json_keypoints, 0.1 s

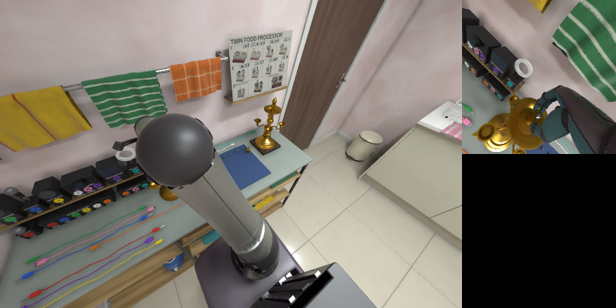R 596 172 1138, 0 0 -100, 98 18 0, 23, tips 15 28 124, 24 65 125, 7 66 125, -10 40 64, -21 39 58. Base. Camera 10 114 1654, 58 -35 -74, -52 -86 0
{"arm": {"points": [596.2, 172.2, 1258.2, 574.7, 168.1, 1138.3, 616.8, 175.9, 1138.1], "thumb": [15.3, 27.9, 124.2], "index": [23.9, 65.1, 125.3], "middle": [6.6, 66.4, 125.2], "ring": [-9.8, 40.1, 63.8], "little": [-21.2, 39.2, 57.6]}, "base": [0.0, 0.0, 0.000]}

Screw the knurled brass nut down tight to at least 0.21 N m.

{"arm": {"points": [596.9, 171.4, 1257.3, 582.6, 173.2, 1137.4, 610.0, 169.4, 1137.3], "thumb": [16.8, 48.9, 117.7], "index": [22.4, 55.5, 122.3], "middle": [5.6, 55.9, 121.2], "ring": [-9.8, 40.1, 60.9], "little": [-20.1, 39.1, 56.0]}, "base": [-0.1, 0.0, 0.000]}
